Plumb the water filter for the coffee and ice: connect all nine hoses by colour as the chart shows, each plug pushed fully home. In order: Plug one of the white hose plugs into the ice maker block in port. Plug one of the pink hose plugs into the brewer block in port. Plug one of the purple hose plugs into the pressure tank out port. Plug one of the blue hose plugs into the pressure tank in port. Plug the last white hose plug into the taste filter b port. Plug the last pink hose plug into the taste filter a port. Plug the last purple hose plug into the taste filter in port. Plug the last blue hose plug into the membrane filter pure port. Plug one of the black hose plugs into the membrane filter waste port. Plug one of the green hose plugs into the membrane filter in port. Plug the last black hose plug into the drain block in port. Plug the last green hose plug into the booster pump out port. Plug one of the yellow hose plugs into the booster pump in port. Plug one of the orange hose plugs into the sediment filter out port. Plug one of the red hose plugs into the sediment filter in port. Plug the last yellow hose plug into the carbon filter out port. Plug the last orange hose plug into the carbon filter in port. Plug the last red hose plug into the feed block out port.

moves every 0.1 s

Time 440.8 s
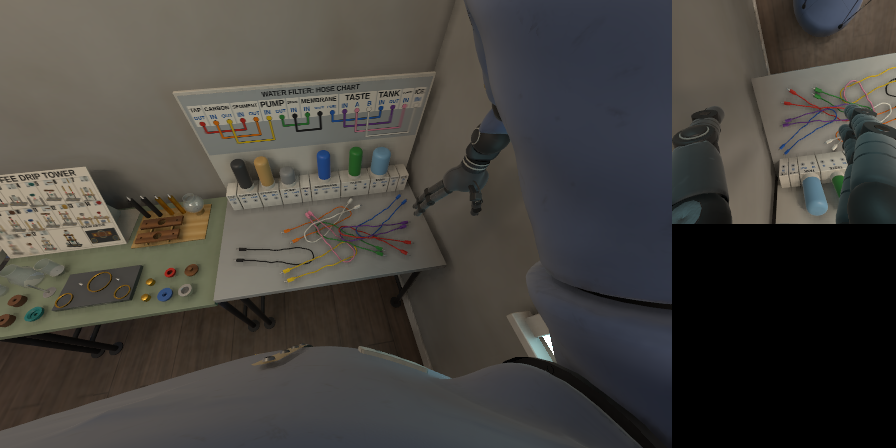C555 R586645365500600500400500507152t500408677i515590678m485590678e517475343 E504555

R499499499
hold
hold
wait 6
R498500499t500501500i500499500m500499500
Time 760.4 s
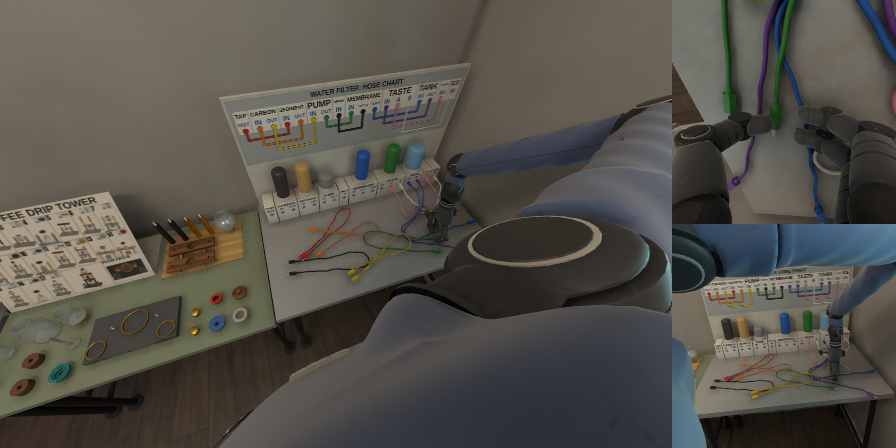C552 R612721404503599483498517599026t500475658i515524660m485523660e652559351 E466552

R499494498502498500500
R497497496505494500500
R496499494507492501500
R496499494508491501500
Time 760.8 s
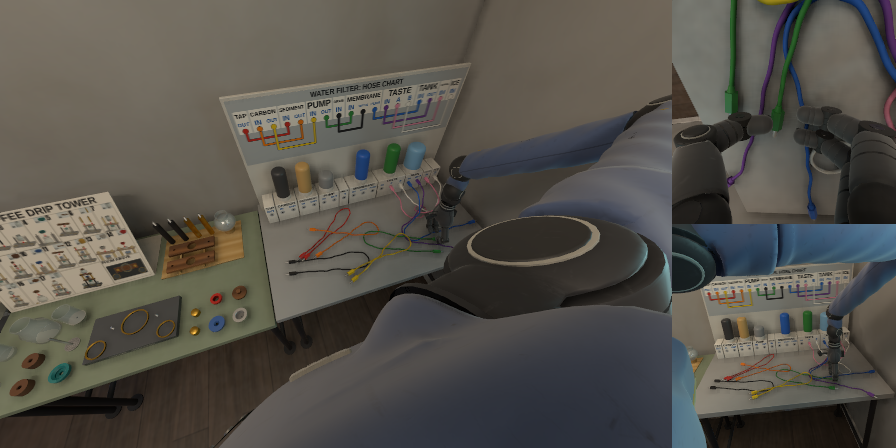C552 R611720403503600491489509599025t500475658i515524660m485523660e654556349 E466552

R495498495509491501500
R496500496507493501500
R498502497504496501500
R499504498
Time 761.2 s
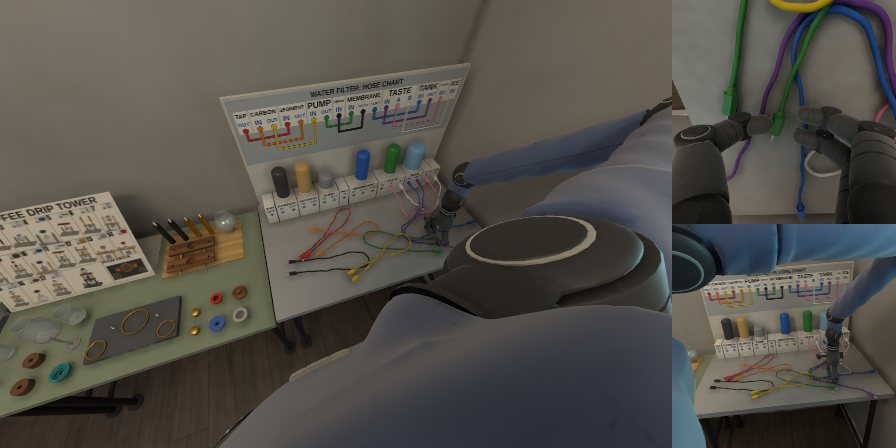C552 R609721402503600500480500598025t500475658i515524660m485523660e656553346 E466552

R500504499
R499504499
R499504499
R500504499
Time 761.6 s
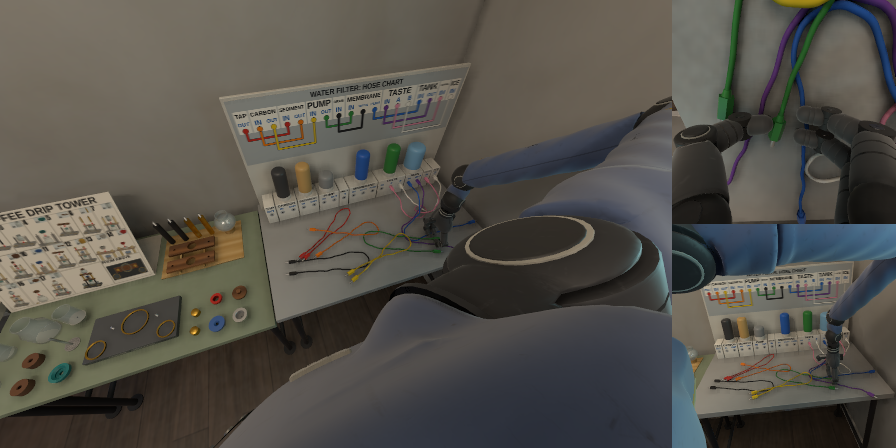C552 R609724402502600500480500598025t500475658i515524660m485523660e656554347 E466552

R500504498
R500498499i500500501
R500497498
hold
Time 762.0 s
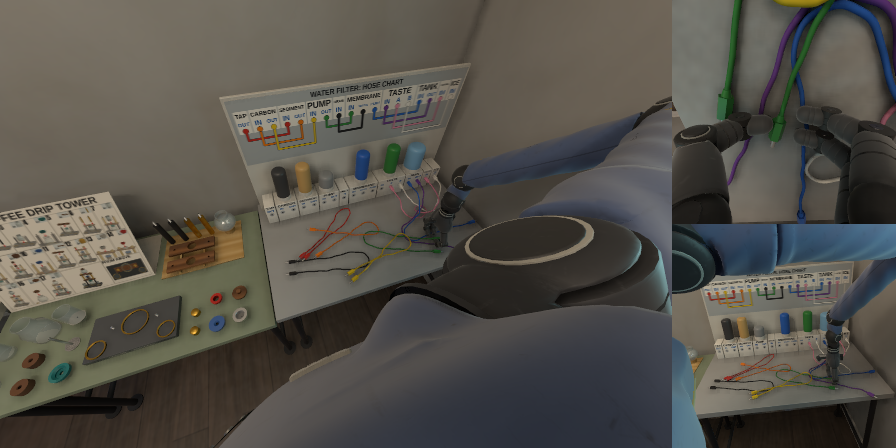C552 R609724402502600500481500598025t500475658i515524660m485523660e656554347 E466552

Ri500500501
hold
hold
Rt500502500i500497500m500498500
Rt500505500i500495500m500495500
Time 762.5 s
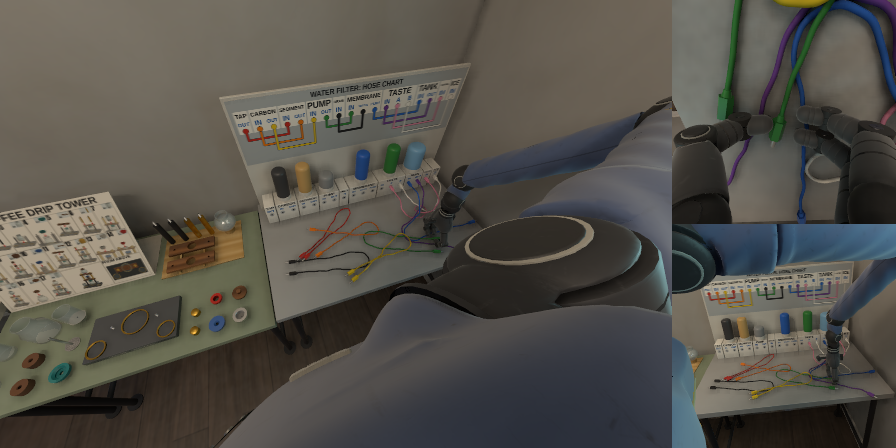C552 R609724402502600500481500598025t500476658i515523660m485523660e656554347 E466552

Ri500495500
Rt500504500i500495500m500495500
Rt500503500i500495500m500495500
Rt500503500i500495500
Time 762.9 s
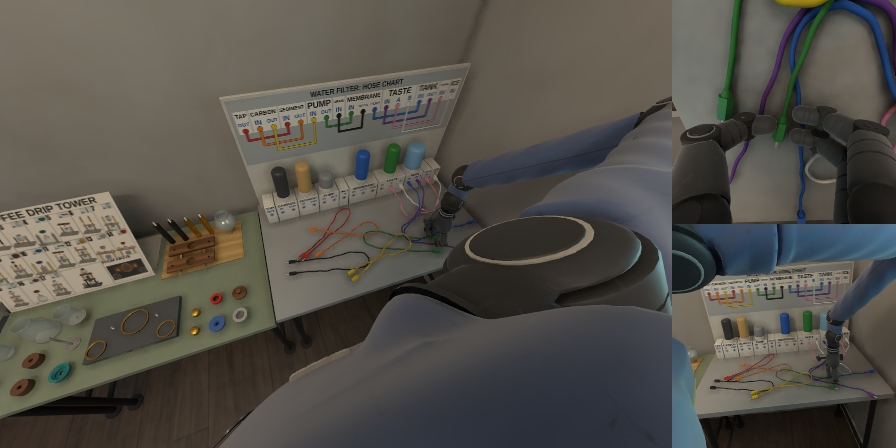C552 R609724402502600500481500598015t500480658i515519660m485517660e656554347 E466552

Rt500503500i500495500m500495500
Rt500503500i500495500m500495500
Rt500504500i500495500
Rt500499500i500495500m500501500
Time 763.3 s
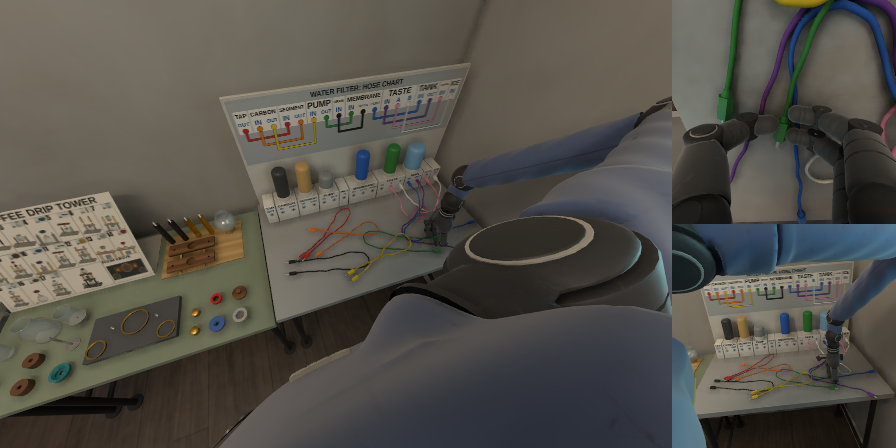C552 R609724402502600500481500598008t500483659i515513660m485513661e656554347 E466552

R500500499i500495500
R500501499i500495500
Rt500502499i500499499m500498499
Rt500505498i500498499m500497499
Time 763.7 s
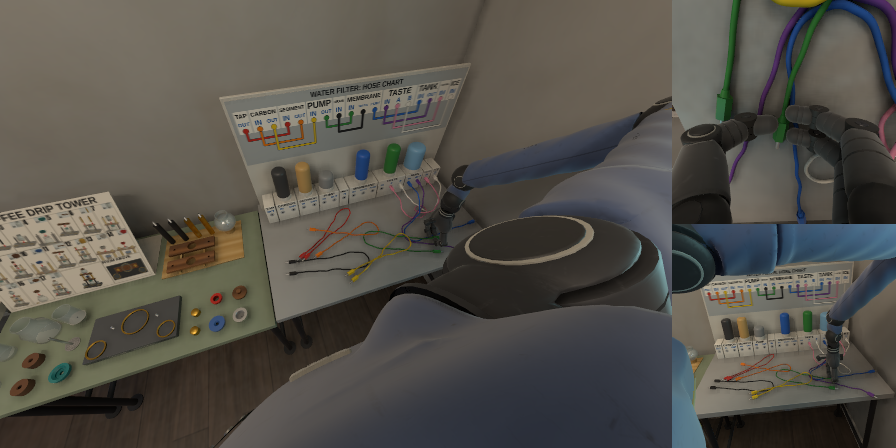C552 R609724402502600500481500598008t500482659i515511660m485514660e656554347 E466552

Rm500497499
hold
R500501498t500504498i500497499m500497499
hold
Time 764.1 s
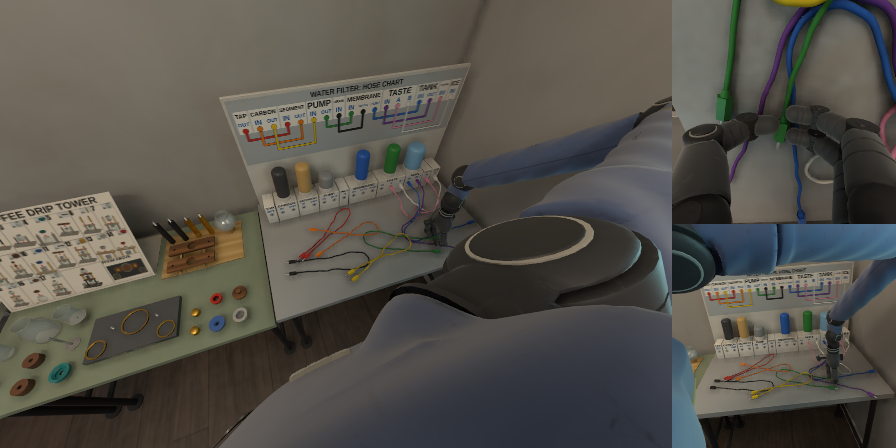C552 R609724402502600500481500598007t500483659i515511660m485513660e656554347 E466552

Rt500505498m500496499
Rt500505497i500496498m500496498
Rt500506497m500495498
hold
Rt500507496i500495498m500494497
R500500498
R498491495500502499500
R494478492500504499500
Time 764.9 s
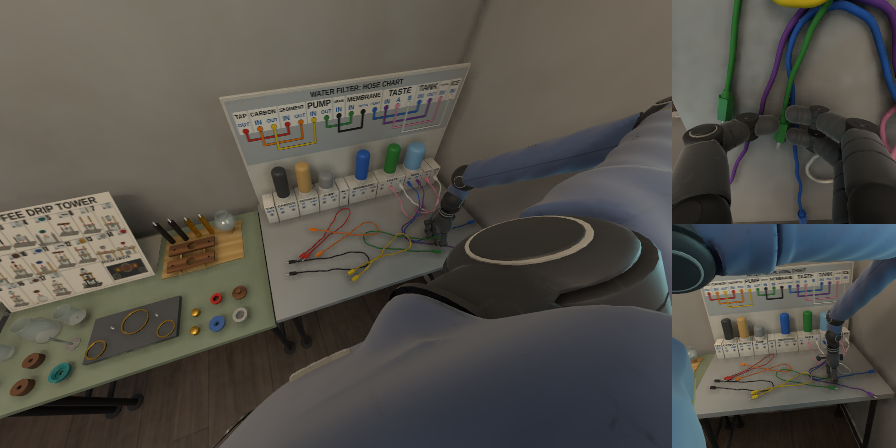C552 R609724402502600500481500598006t500483658i515511659m485513660e656554347 E466552

R491468490500506500500t500509495i500494497m500493496
R489465488500508500500
R484471484500509500500t500510495i500493497m500492496
R480480479499510500500
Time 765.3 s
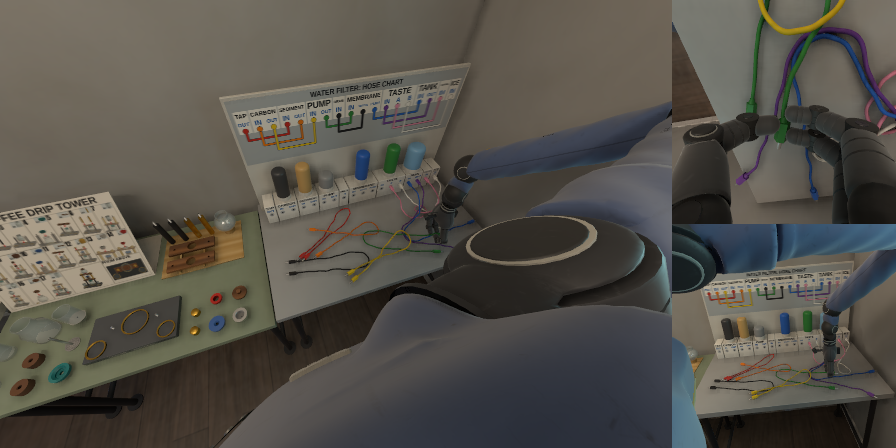C552 R604710396503600500493500600006t500484659i515510660m485514660e659547342 E466552

R476489476499510500500t500511494i500492496m500490496
R475496474500509500500
R474499472500509500500
R473499471499509500500t500512493i500491495m500489494
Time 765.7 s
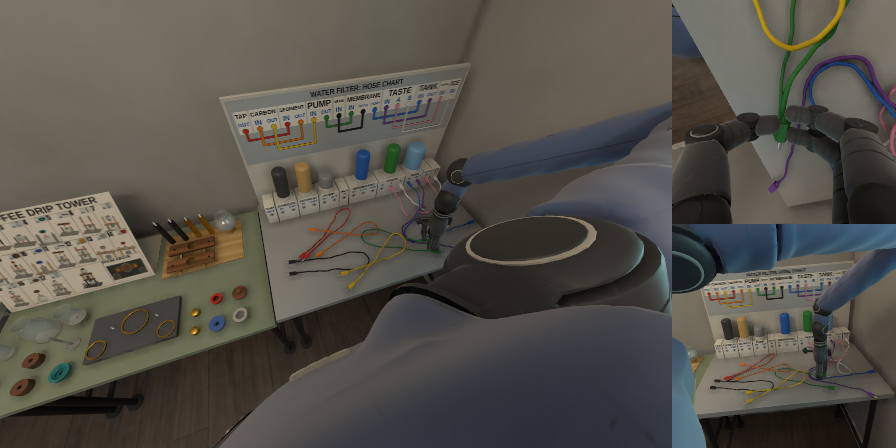C552 R593707385503600500508500600005t500484659i515510660m485513661e659547342 E466552

R473501472499509500500
R474504473500509500500t500513492i500490494m500488494
R479513478500509500500
R482524481499509501500t500514491i500489494m500487493
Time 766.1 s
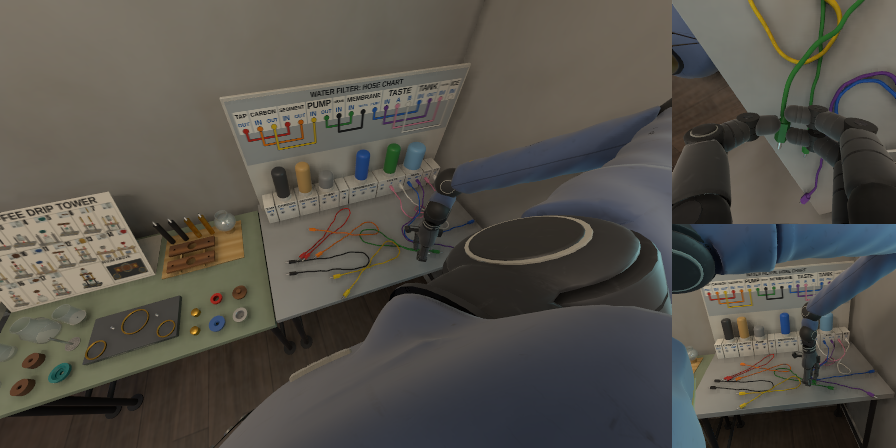C552 R583709375503600499521500598005t500484659i515510660m485513661e657552346 E466552

R487526486499507501500
R491522491500505500500
R495512493t500515491m500486493
R497503496
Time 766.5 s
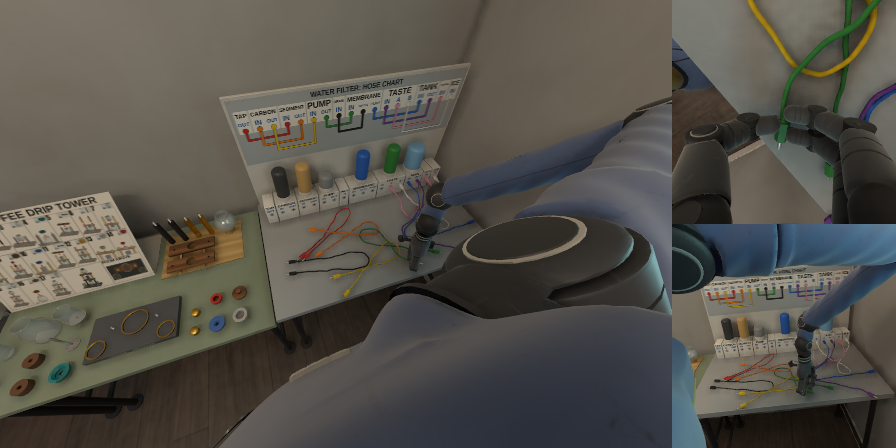C552 R578720370503600498530501595004t500484659i515509660m485513661e653559350 E466552

hold
hold
hold
hold
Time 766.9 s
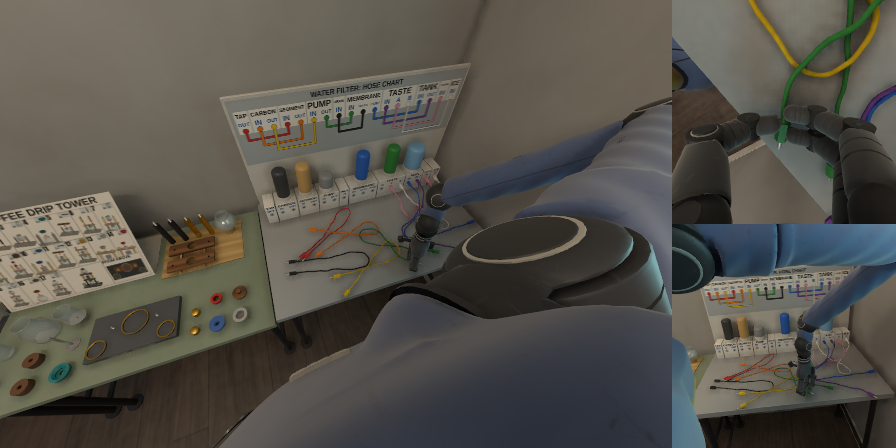C552 R578720370503600498530501595004t500484659i515509660m485514661e653559350 E466552

hold
R499498500t500515491i500489493
hold
hold
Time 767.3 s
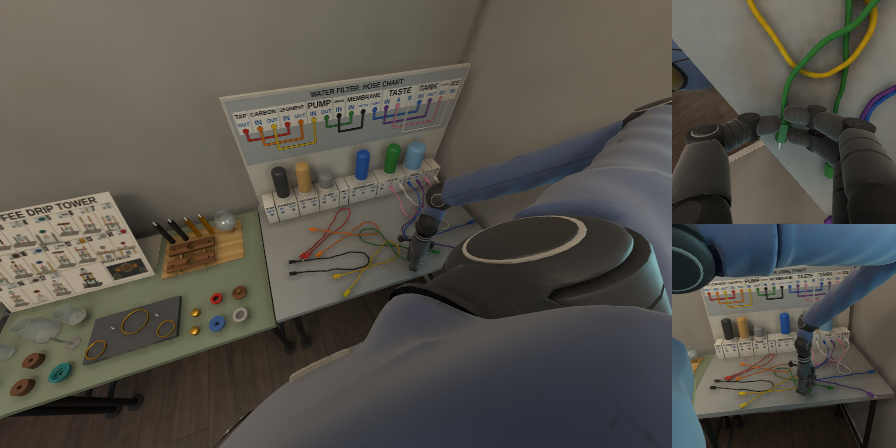C552 R578720370503600498530501595004t500485659i515509660m485514661e653559350 E466552

hold
hold
R500501499
R500503499
R500504498
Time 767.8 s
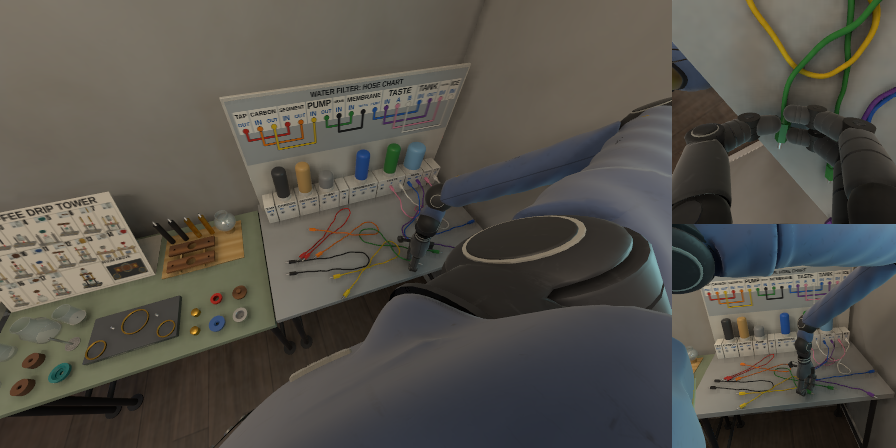C552 R578721370503600498530501595004t500485659i515509661m485514661e653559350 E466552

R500504498
R499504499
R500504499501500500500
R500504499
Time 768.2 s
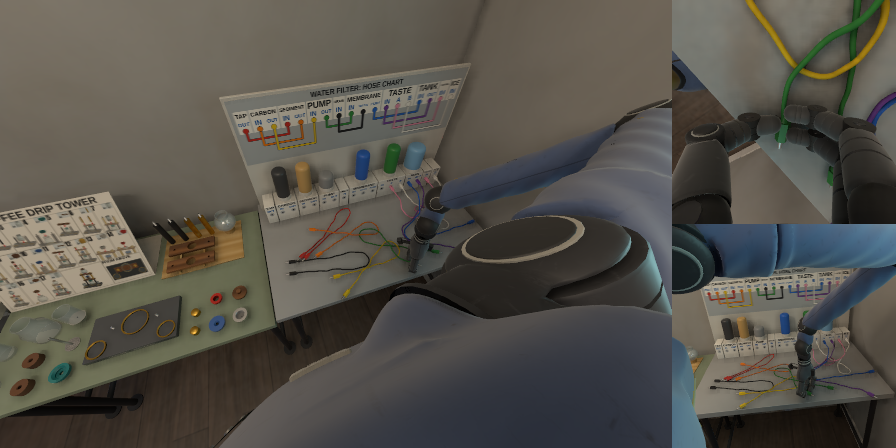C552 R578724370503600498530501595004t500485659i515509661m485514661e652561351 E466552

R499504499
R500498499
hold
R499499499
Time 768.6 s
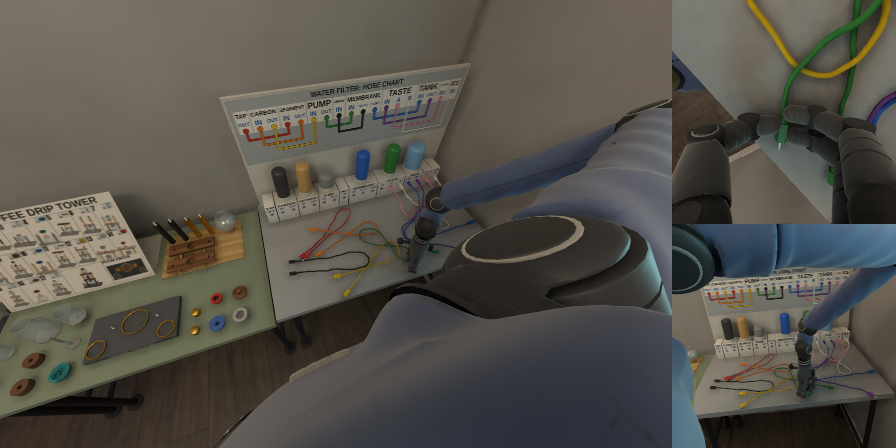C552 R578724370503600499530501595004t500485659i515509661m485514661e652561351 E466552

hold
hold
hold
hold
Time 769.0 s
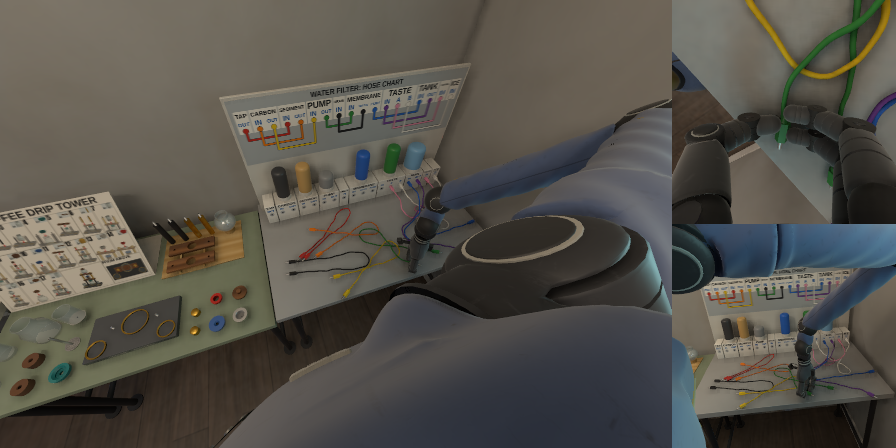C552 R578724370503600499530500595004t500485659i515509660m485514661e652561351 E466552

Rt500513492i500492494m500488493
Rt500501497i500505498m500500497
Rt500486499i500519499m500512498
Rt500481501m500516499
Rt500480503i500521501m500518501
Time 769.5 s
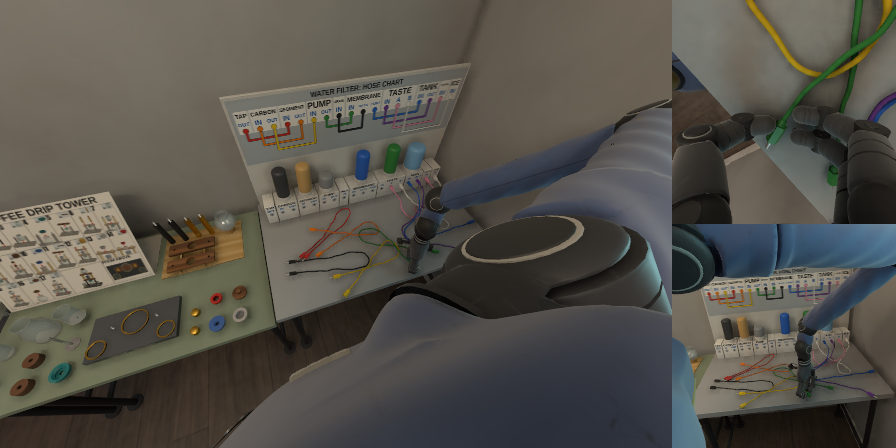C552 R578724370503600499530500595018t500479658i515519659m485519659e652561351 E466552

Rt500490502i500512501m500511501
Ri500506500
Ri500501500
Rt500501498
hold
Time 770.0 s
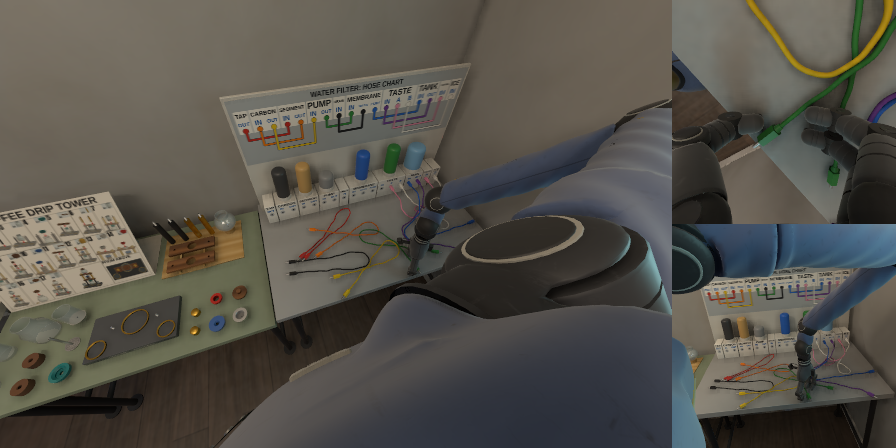C552 R578724370503600499530500595045t500465658i515533660m485533660e652561351 E466552

hold
hold
hold
R499498498
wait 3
R500492499
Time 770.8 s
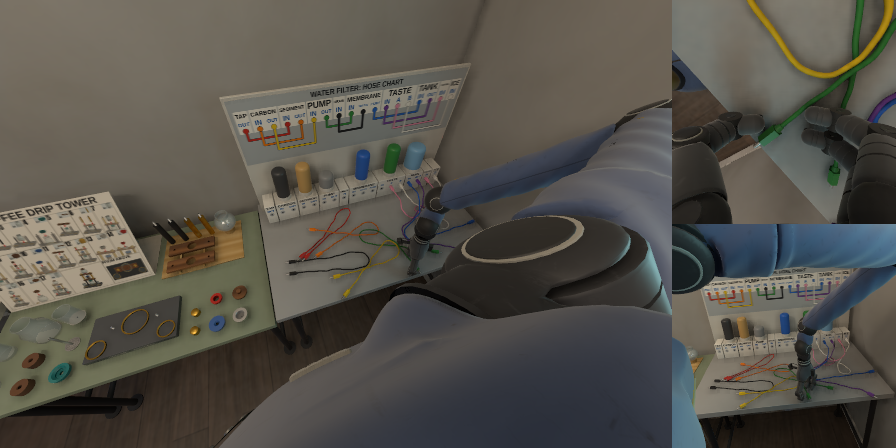C552 R578724370503600499530500595045t500465658i515533660m485533660e652561351 E466552

R500484499
R500481498
R500483498
R500490499
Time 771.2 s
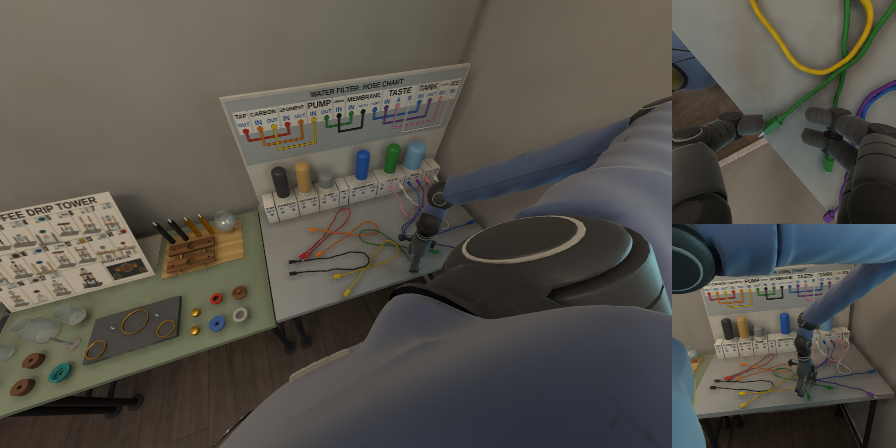C552 R578717370503600499530500595045t500465658i515533660m485533660e654557349 E466552

R499496499
hold
hold
R500484499t500502500i500496500m500496500
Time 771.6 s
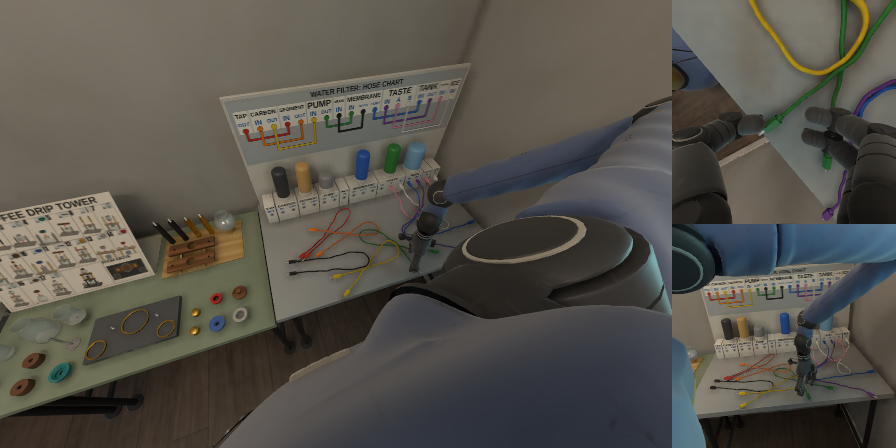C552 R578716370503600499530500595045t500465658i515533660m485533660e654556349 E466552

R502470499500501500500t500510500i500490500m500495500
R513463500500502500500t500507500i500495500m500495500
R526463502500502500500i500495500m500495500
R541477505500502500500t500502500i500497500m500495500
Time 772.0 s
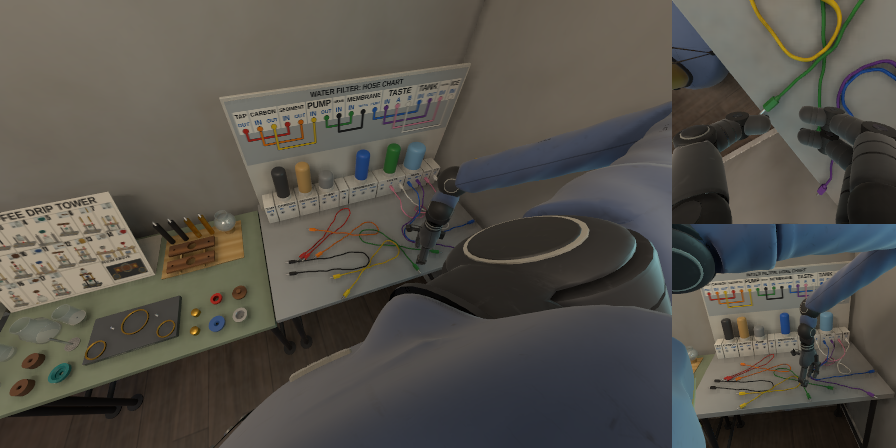C552 R584702371503600499532500595032t500473658i515527660m485528660e660545341 E466552

R552491508499502500500
R558498509499502501500t500502500i500498500e512476475
R558499509500502501500t500501499i500497499m500498499e510477477
R557498508501502500500t500501500i500499500m500499500e506479483
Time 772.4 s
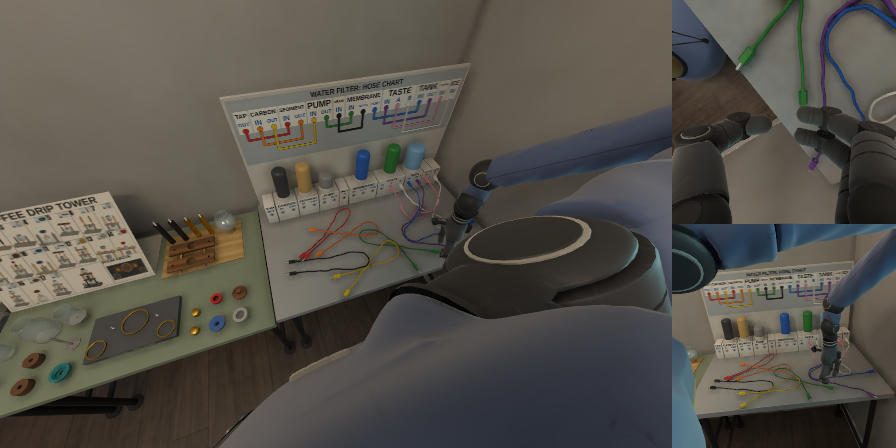C552 R608700375502600498535501594027t500474658i515523660m485524660e665533331 E466552

R558498507501502500500t500502499i500497499m500497499e504482486
R557497508501502500500t500499500i500501500m500500501e504485487
R558498508501503500500t500500501e503489489
R558500509t500500501e502495493
